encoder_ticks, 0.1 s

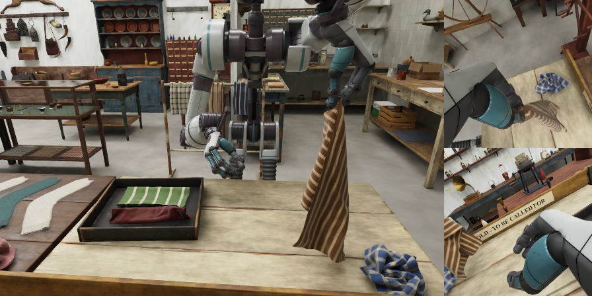R joints 8 16 -16 132 7 -56 77, 576 -54 971, 42 73 -54, 87 -50 0, 36, tips 21 30 153, 30 86 154, 6 87 154. L joints 138 23 -129 74 115 -94 143, 801 190 1255, 8 -30 -95, 27 -91 31, 0, tips 22 -55 153, 29 -70 157, 6 -59 154. Torso joints 533. Base. Camera 1499 11 1402, -93 -11 -36, -11 99 -2
2138,2231,1868,3549,2128,1414,2928,36,21,30,153,30,86,154,6,87,154,3615,2315,581,2887,3358,983,3677,0,22,-55,153,29,-70,157,6,-59,154,533,0,0,2048

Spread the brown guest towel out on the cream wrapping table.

2139,2231,1868,3550,2129,1413,2928,37,21,30,153,30,87,154,6,87,154,3603,2293,573,2836,3363,955,3697,0,24,-78,143,29,-47,148,7,-53,151,533,0,0,2048
